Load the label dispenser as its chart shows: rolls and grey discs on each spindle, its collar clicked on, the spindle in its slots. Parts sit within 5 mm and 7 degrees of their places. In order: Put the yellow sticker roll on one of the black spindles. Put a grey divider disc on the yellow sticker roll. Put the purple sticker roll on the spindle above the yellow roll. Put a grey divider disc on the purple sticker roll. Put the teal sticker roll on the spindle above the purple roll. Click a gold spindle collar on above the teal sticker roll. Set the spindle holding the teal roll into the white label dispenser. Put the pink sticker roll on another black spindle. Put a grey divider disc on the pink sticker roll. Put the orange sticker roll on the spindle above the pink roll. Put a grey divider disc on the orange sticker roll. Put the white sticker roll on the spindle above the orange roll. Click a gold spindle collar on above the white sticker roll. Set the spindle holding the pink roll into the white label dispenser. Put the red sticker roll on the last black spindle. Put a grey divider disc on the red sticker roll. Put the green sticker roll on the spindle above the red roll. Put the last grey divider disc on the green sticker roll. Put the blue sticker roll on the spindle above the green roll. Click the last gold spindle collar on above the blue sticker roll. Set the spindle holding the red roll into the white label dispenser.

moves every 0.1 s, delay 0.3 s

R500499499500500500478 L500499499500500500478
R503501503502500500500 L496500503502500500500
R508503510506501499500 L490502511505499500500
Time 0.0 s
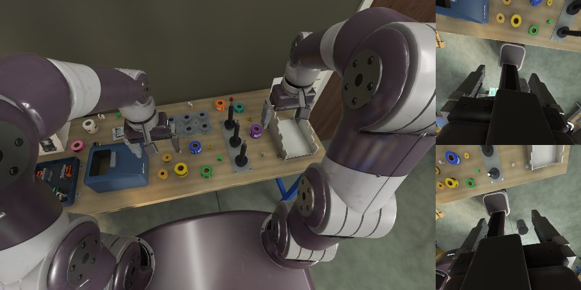C558 R540622346500600500599500516094e537532285 L452628323500600499599500517094e445531267

R515505518511502498500 L480504520510498500500
R522507525515502498500 L471505529514498500500
R526506528516502497500 L463505532517498502500
R529504528517503496500 L457503532518497504500
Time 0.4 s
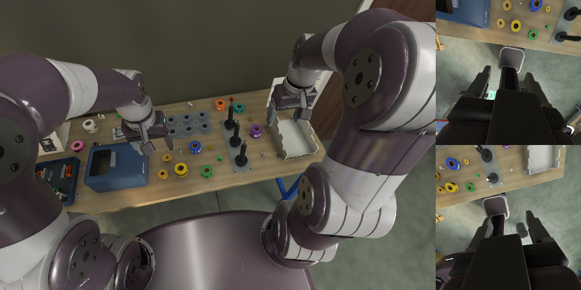C558 R542623348500600504599499516072e537532285 L450629326500600503598500517072e444532267

R531501526518503494500 L453500529518496505500
R533499523518503493500 L449497526518496507500
R534497520517503493500 L447495521518496509500
R535495518516503492500 L445493516517496511500
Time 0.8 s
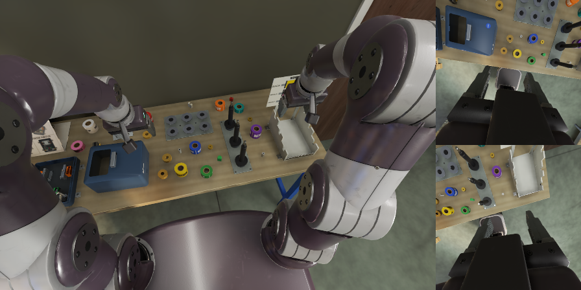C558 R554627362505595530599491510072e540533287 L432631341497596529598497521072e441532270

R536493515516503491500 L444491511515496512500
R537490513516503491500 L443489506514495512500
R537489510516504490500 L441488501514495513500
R538488507515504490500 L440486495513495514500
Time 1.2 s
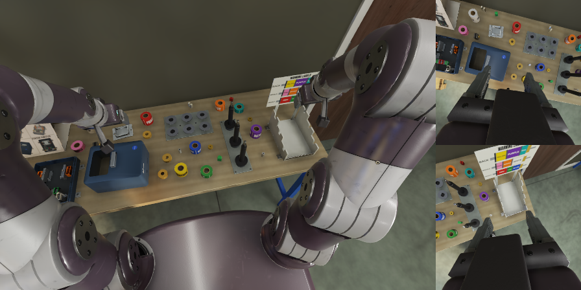C558 R569626371517584551598479502072e543534289 L410629350483585551596504526072e437533272

R535489502514503491500 L441489488511496513500
R529492499513500494500 L445494481510498510500
R520501493511497499500 L454502472508501506500
R509511487509494505500 L464509464506503501500
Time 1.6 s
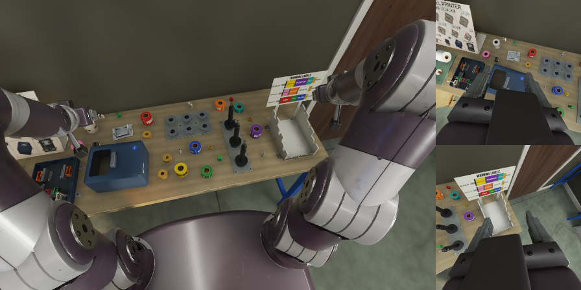C558 R585621376530568567594467491072e546535290 L385625351465569564593516534072e432535272

R497517482506492511500 L479515459505505495500
R488519480503491514500 L494519458504506490500
R482519479500491515500 L503517464502506489500
R479517479498491516500 L506512475501505491500
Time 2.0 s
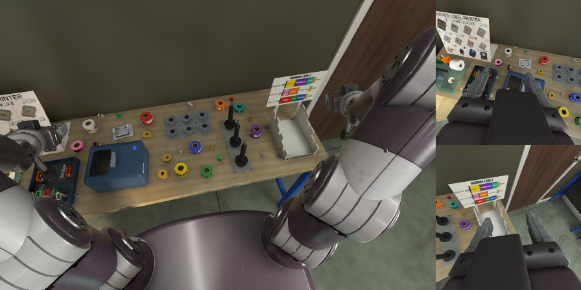C558 R592624373524557578595471492072e552537291 L368627338464559572593516533072e422537271

R482515482498493514500 L505507486500502494500
R487511486498495510500
R492506492498497505500
hold
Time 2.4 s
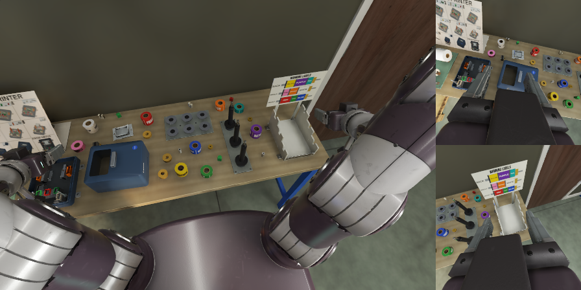C558 R586631365503560580599490503072e559538291 L369633326478561576597502526072e413538266

hold
R500499499
hold
hold
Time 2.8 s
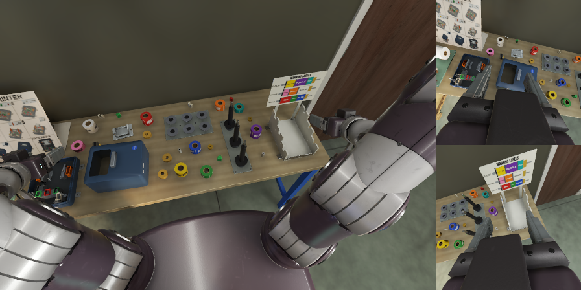C558 R582634361494562578600500508072e561539291 L369634324480562576597500526072e412538266

hold
R501499499 L500499499
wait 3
B504502500
B515506500
B529512500
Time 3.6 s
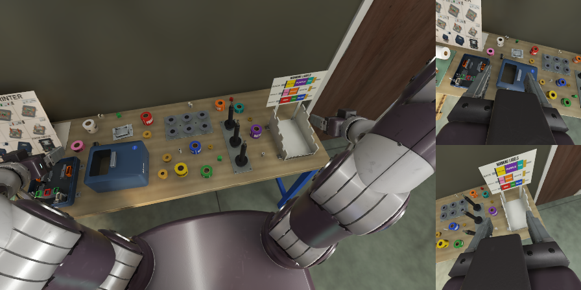C558 R582634361494562578600499508072e561539291 L369634324480562576597500526072e413538266

R497501506500500500500 B540517500
B548521500
B552522500
B551522499
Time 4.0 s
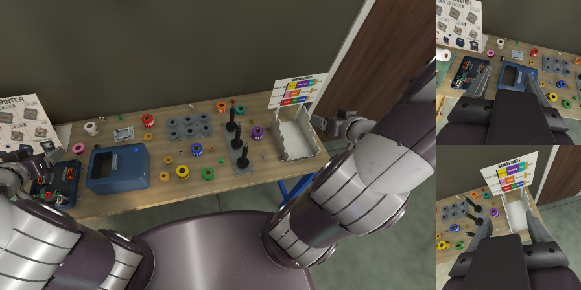C558 R581634362494561579600500508072e559539294 L368633325479561577597500526072e411538269

B544519499
B535515500
B522509500
hold
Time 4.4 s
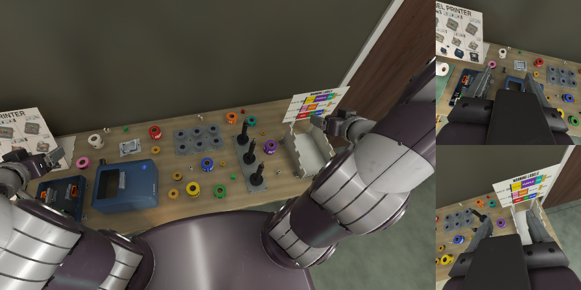C558 R582634360494562579600500508072e562539290 L369635324480562576597500526072e414538264

hold
hold
hold
hold
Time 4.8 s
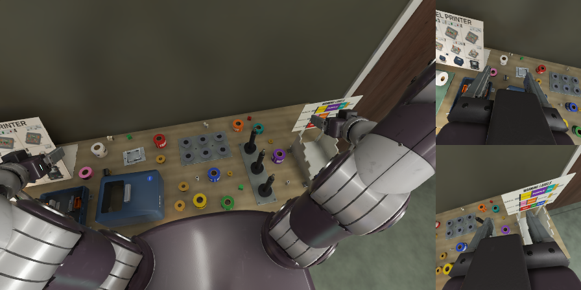C558 R583634359494562579600499508072e563539288 L370635323480562576597500526072e415538263

hold
hold
hold
hold
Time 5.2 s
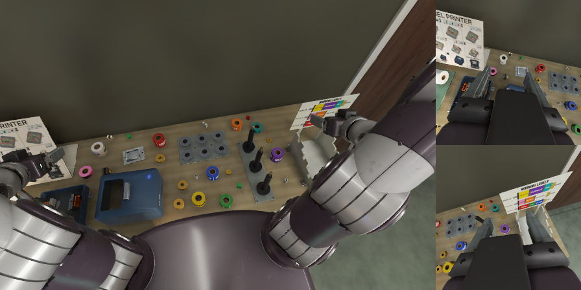C558 R582634361494561579600500508072e560539292 L369634324479561576597500526072e412538266

B500500501
B501500509
B502500520
B502500522
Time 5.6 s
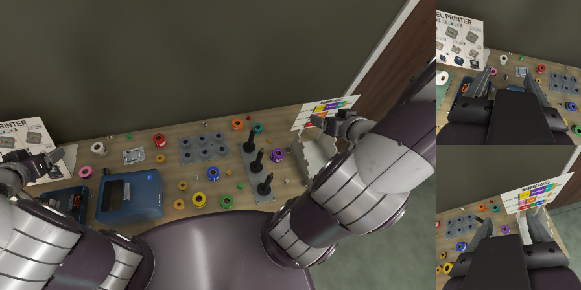C558 R582634361494561579600500508072e561539291 L369634324480562576597500526072e413538265

B501500513
hold
hold
hold
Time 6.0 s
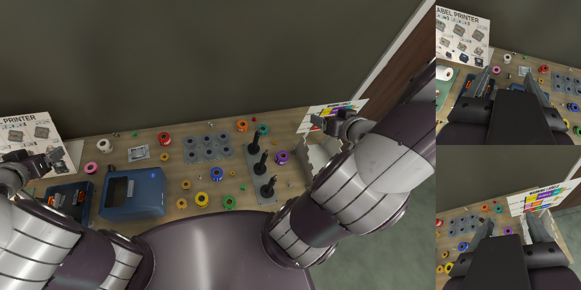C558 R582634361494561579600500508072e561539291 L369634324480562576597500526072e413538266

hold
hold
hold
R491503496500496500500
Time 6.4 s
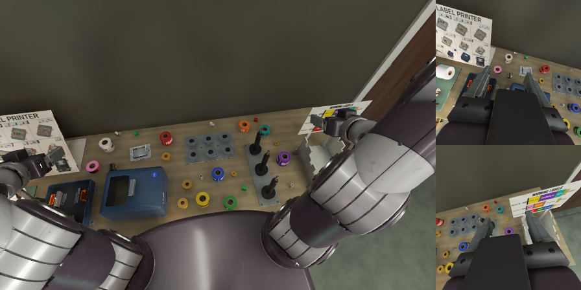C558 R582634361494561579600500508072e561539291 L369634324480561576597500526072e413538266

R482507492500492499500
R472511489499488499500
R463515486498484499500
R460518484499482498500
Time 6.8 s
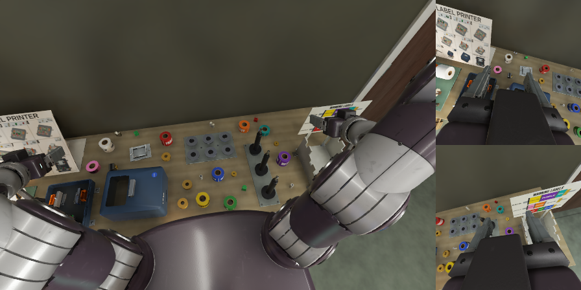C558 R581635360492561578599500511072e561539291 L369634324480562576597500526072e413538266

R459521484499482498500e503510509
R460522484498482499500e502512510 Le501502499
R461522483498482499500
R462522483499481498500
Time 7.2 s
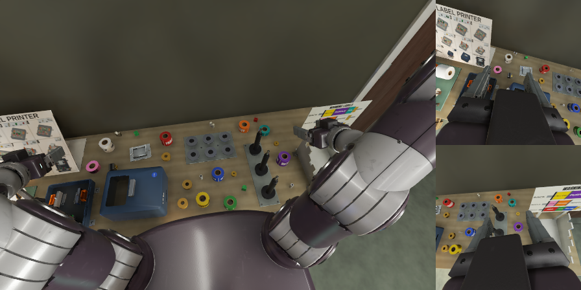C558 R566642355477563574595497532072e562541293 L369634324480562576597500526072e413538266

R462523483499481498500
R462524483498482499500
R463524483498482499500
R464524483498482498500
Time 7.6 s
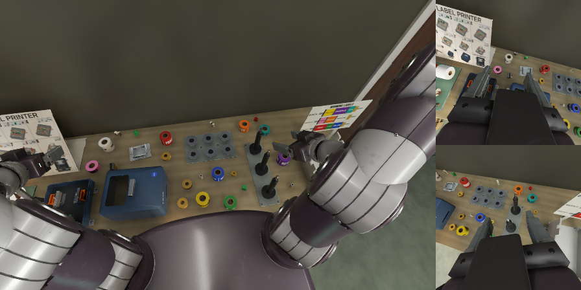C558 R549651348460566563582496557072e563545299 L369633324479562576597500526072e413538265

R464524483498482498500
R464524483499482499500
R465525483499482499500
R466525483498482498500
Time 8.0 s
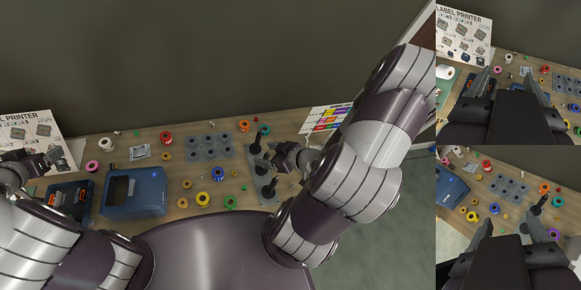C558 R532662340446569548563495577072e562553309 L369633324480562576597500526072e413538265

R466525483498482498500
R466526482498482498500
R467526482499482498500
R468526483499482498500
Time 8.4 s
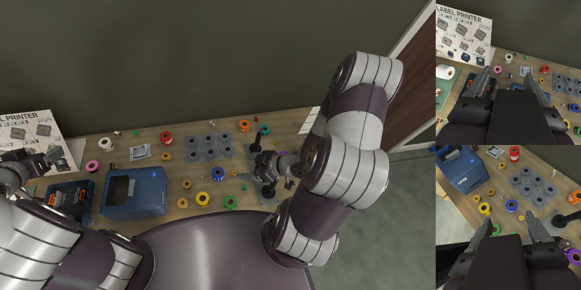C558 R518672334437571532542496591072e555564321 L369633324480562576597500526072e413538265

R469527484498482498500
R470527485498483498500
R473526486499484498500
R480520489499487499500
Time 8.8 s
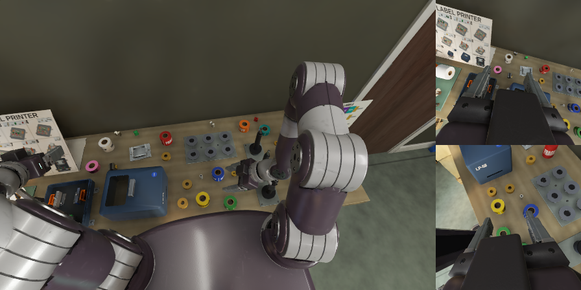C558 R502684326433573512515497599072e541575330 L369633324479562576597500526072e413538265

R487513493500491499500
R494506497500496500500
hold
R501499499
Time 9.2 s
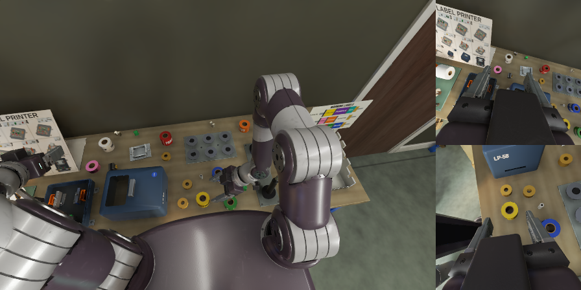C558 R489697319435575492487500599072e526585334 L369633324480562576597500526072e414538265

hold
R500501499
R497508500
R493517501
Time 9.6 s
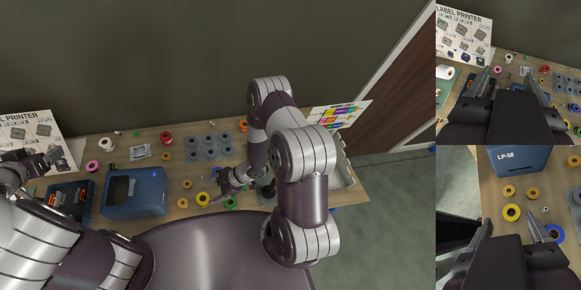C558 R487699319435575489484500599072e523587334 L369633324480562576597500526072e413538265

R488526501
R485532500
R487529499
R490523498
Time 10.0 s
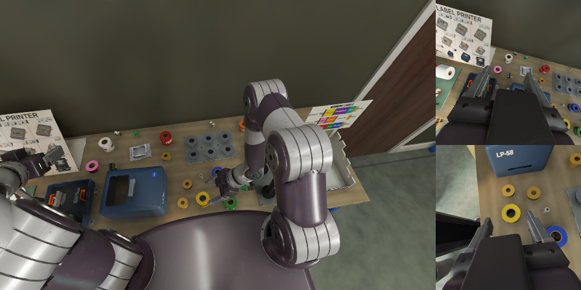C558 R485703319435575489484500599072e521591335 L369633324480562576597500526072e413538265

R493517498
R495512498
R498506499
hold
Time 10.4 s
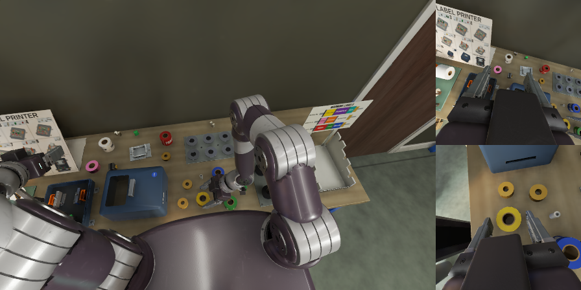C558 R479715319435575489484501599072e514604335 L369633324480562576597500526072e414538265

hold
R501500499500500500478
hold
R501499499
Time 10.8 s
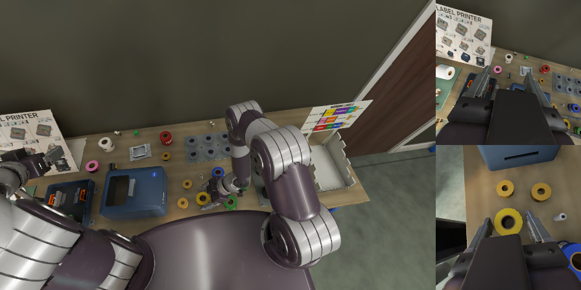C558 R477719319435575489484500599072e512607335 L369633324480562576597500526072e414538265

hold
hold
R501499499500500500494
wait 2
R502491500
R505481500501501500500
R511471500501504500500
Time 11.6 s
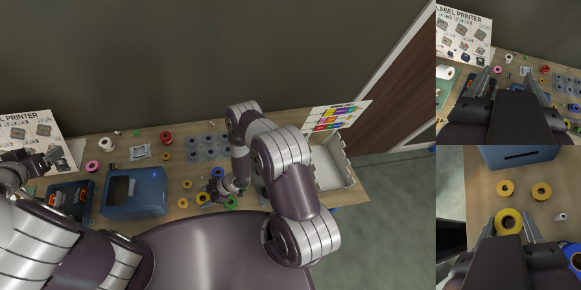C558 R477719318435575489484501599054e512607335 L369633324480562576597500526072e414538265

R519464501500506500500
R526461502499507501500
R531461503499508501500
R534462504500508500500
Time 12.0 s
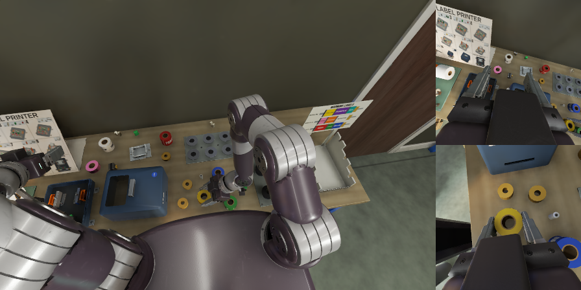C558 R479712319435576492487500599054e514600334 L369634324480562576597500526072e414538265

R535463503500508500500
R536465503500508501500
R538466504500508501500
R539468504500508500500
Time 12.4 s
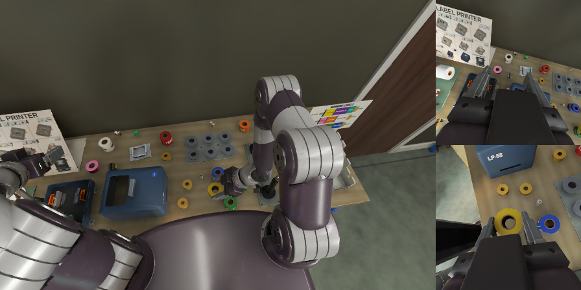C558 R492695321435576499499500600054e530583333 L369633324480562576597500526072e413538265

R540469504499508500500
R541471504499508500500
R543473504500508500500
R544477505500508500500
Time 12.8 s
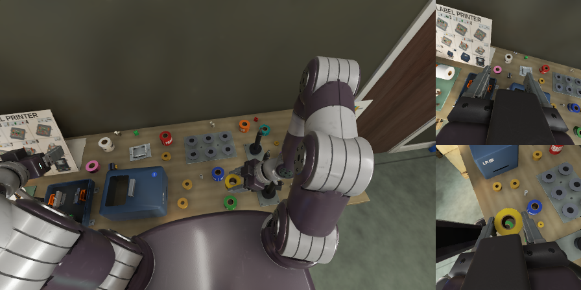C558 R509680323435576508512499599054e549567325 L369633324480562576597500526072e413538265

R546482505500508500500
R544491505500507500500
R540498504500507500500
R531503504500505500500
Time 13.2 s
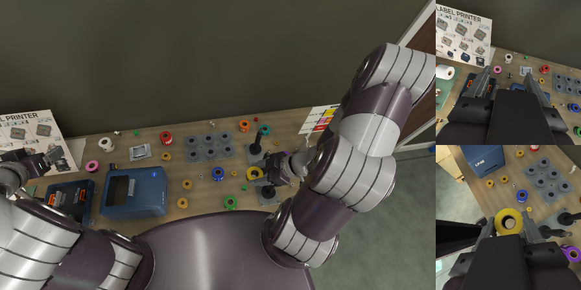C558 R527668325437576516524500597054e564555313 L369633324480562576597500526072e413538265

R521505502499504500500
R511503501
hold
hold
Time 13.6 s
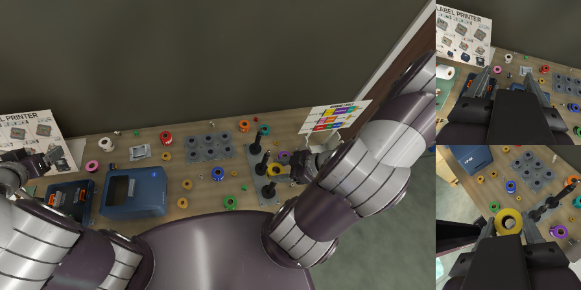C558 R544666327438575523534500594054e574554306 L369633324480562576597500526072e413538266

hold
hold
hold
R503509500502500504500
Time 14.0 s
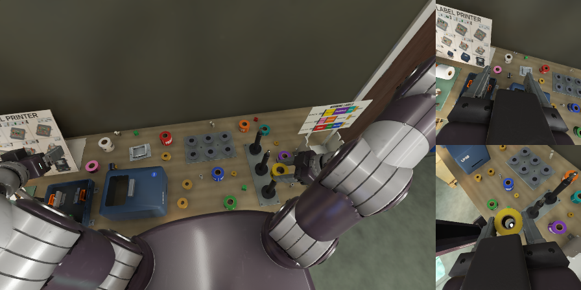C558 R547667327439576523536500593054e575555306 L369633324480562576597500526072e413538265

R505518500503500507500
R505521500503500508500
R504519500502500507500
R503515499501501504500
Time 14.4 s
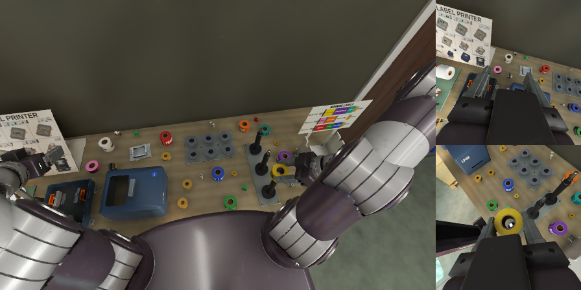C558 R548670328436573524535500594054e578557307 L369633324480562576597500526072e413538266

R501511498
R500507498
R500505499
R498503500
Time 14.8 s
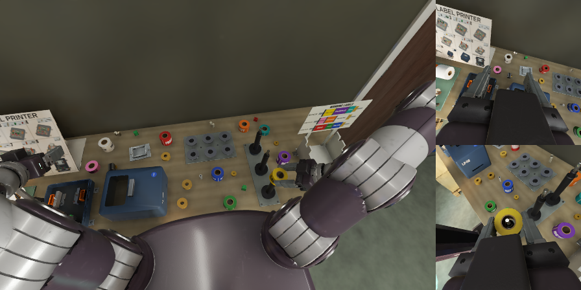C558 R549678327430566526536501593054e587570309 L369633324480562576597500526072e413538265

R497502501500500499500
R498504501499500495500
R499506500497500492500
hold
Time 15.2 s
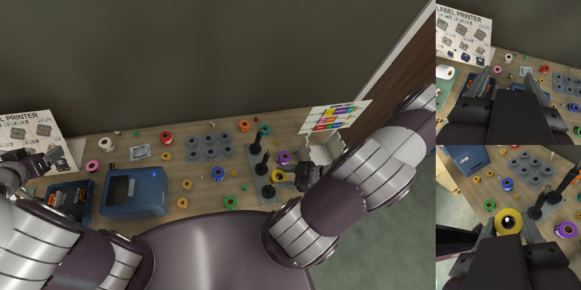C558 R549680328430567526536501593054e588573310 L369633324480562576597500526072e413538265

hold
R500499499
hold
R500501499
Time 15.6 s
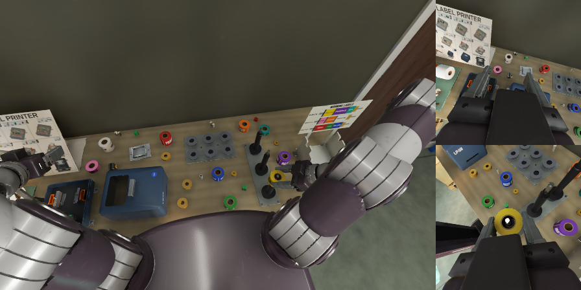C558 R548682328435572524536501593054e585571312 L369633324480562576597500526072e413538265

R500508499500500499500
R500516500
R500525500500500499500
R500532500499500498500
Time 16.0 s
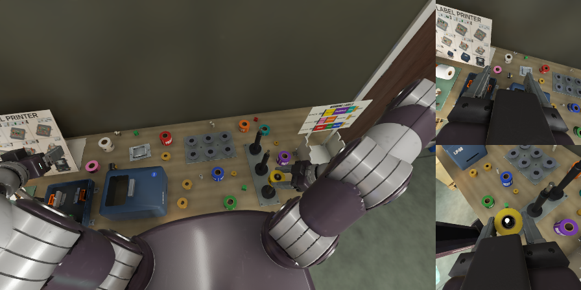C558 R548683328435572524536501593054e585572312 L369633324480562576597500526072e413538265

R500536499
R500535499499500498500
R501530500
R500525499500500498500
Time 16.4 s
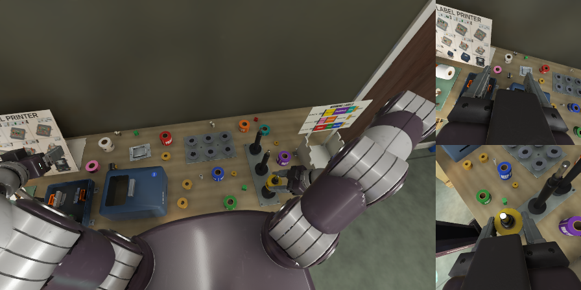C558 R548696328436574523535501594054e588582316 L369633324480562576597500526072e413538265

R501518499
R501512499500500499511
hold
R500501500
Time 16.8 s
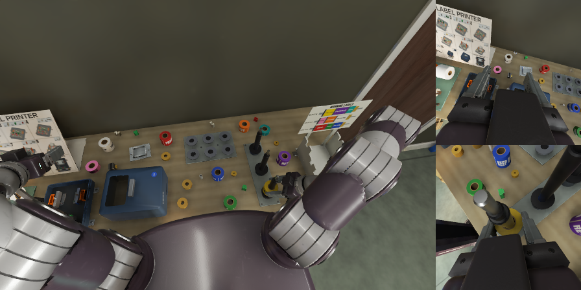C558 R548709328438575523535501594054e589595318 L369633324480562576597500526072e413538265

hold
hold
hold
R500499499
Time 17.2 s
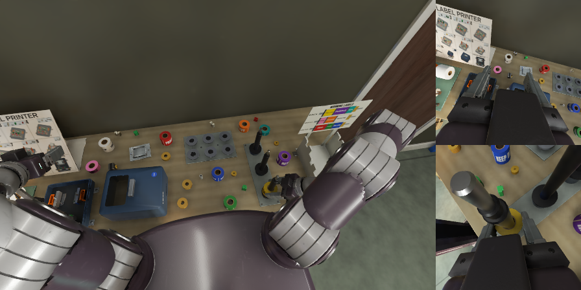C558 R548711328438575522535501594065e590599319 L369633324480562576597500526072e413538265

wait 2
R506493497
R512484494500501500505
R516473491500503500500
R516462489500505500500
R510454489500508500500
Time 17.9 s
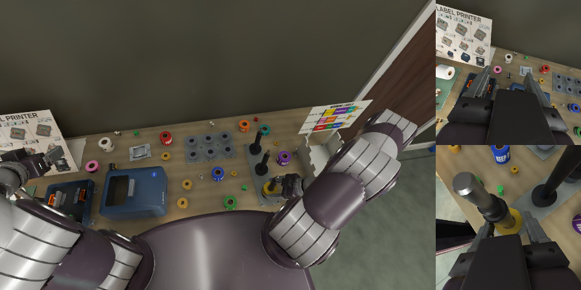C558 R549710327438575523535501594065e590597318 L369633324480562576597500526072e413538265

R502450491500510501500
R493449495500510501500
R485450500500510500500
R476455507500510500500
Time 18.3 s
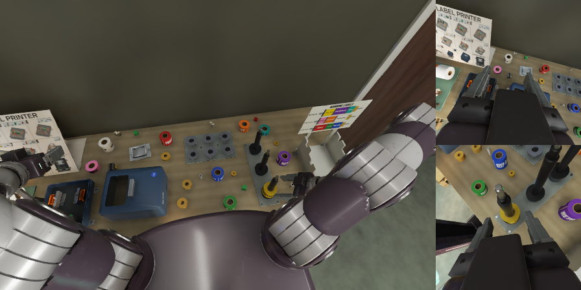C558 R555697324440576527541501591070e593581308 L369633324480562576597500526072e413538265

R469463516500510501500
R465477525500510501500
R464491532500510501500
R465504537500510501500
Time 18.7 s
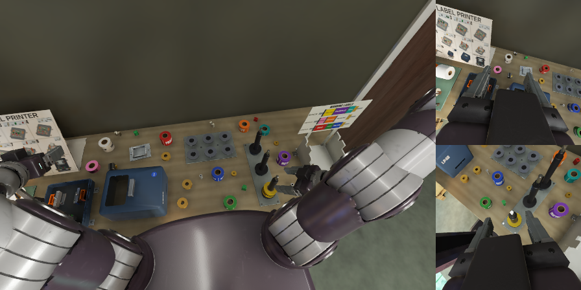C558 R550673323447576537557500582070e582560302 L369633324479561576597500526072e413538266

R468513538500510500500
R471520538501511500500
R474525537501511500500
R477529536501510500500
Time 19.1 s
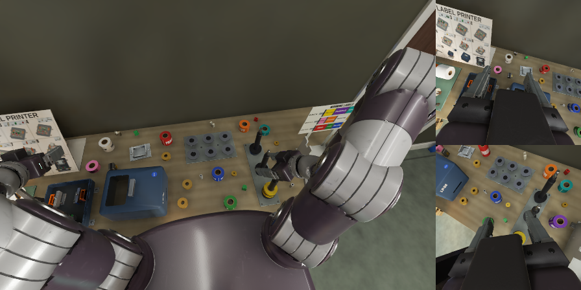C558 R534668337452576544569501573070e563555311 L369633324479562576597500526072e413538266

R478531536501510499500
R480533535500511499500
R481533534500511500500
R483533532501510500500
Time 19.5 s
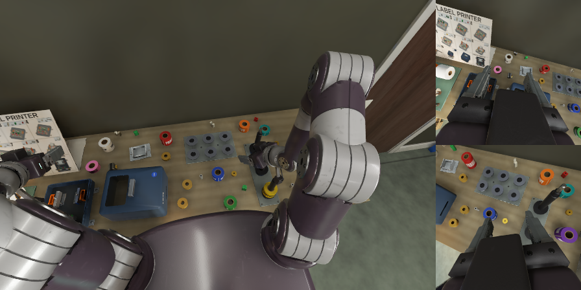C558 R522679353460576552579501561070e546566324 L369633324479562576597500526072e413538265

R486532528501509499500
R490525520501507499500
R493516513501505500500
R497508506
